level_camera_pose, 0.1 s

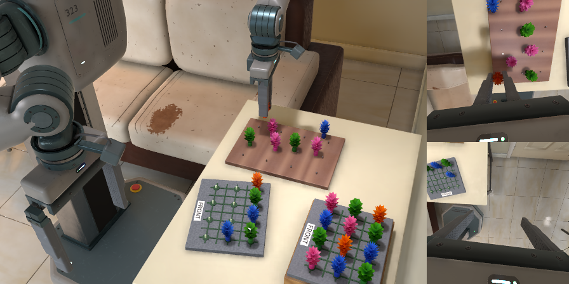R -234 595 474, 0 100 0, -49 0 -87, 128. L 86 797 1028, 0 100 0, -33 0 -94, 26. Base. Camera 867, -5 66 75, 100 7 0
R442649369500600500451500413128 L522699507500600500467500406026 B500500500

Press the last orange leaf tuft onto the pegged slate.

L519688500500600500469500405000
